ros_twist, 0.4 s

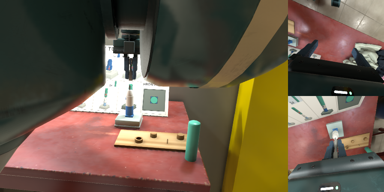R 575 -169 178, -1 0 -100, -17 -99 0, 13. L 399 196 294, 0 0 -100, 0 100 0, 110. Base. Camera -99 -166 301, 96 -7 -28, -6 -100 3

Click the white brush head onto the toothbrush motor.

right_twist: {linear: {x: 0.000, y: 0.003, z: -0.010}, angular: {x: 0.00, y: 0.00, z: 0.00}}
right_gripper: {position: 0.000}
left_twist: {linear: {x: 0.000, y: 0.000, z: 0.000}, angular: {x: 0.00, y: 0.00, z: 0.00}}
left_gripper: {position: 0.110}
cmd_vel: {linear: {x: 0.000, y: 0.000}, angular: {z: 0.000}}
